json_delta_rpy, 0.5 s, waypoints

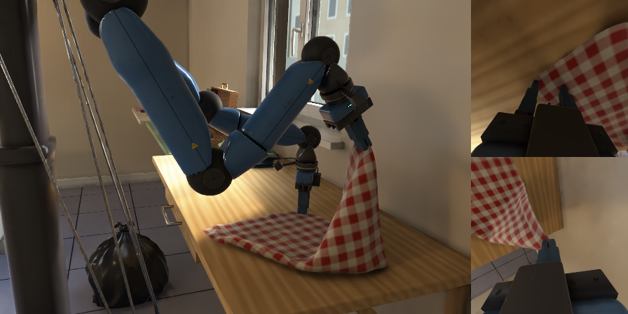R 590 -266 1095, 56 -1 -83, 83 -1 56, 2. L 630 28 824, 0 0 -100, -61 -80 0, 42. Base. Camera 42 -926 1264, 34 91 -25, 94 -34 2

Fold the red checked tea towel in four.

{"right": {"position": {"x": -0.5, "y": 0.5, "z": 0.4}, "rotation": {"roll": -0.4, "pitch": -0.3, "yaw": 0.0}, "grip": 0.00}, "left": {"position": {"x": 0.4, "y": 0.4, "z": -13.5}, "rotation": {"roll": 0.0, "pitch": -0.1, "yaw": 0.1}, "grip": 0.41}, "base": {"forward": -0.1, "left": -0.2, "turn_left": 0.0}}
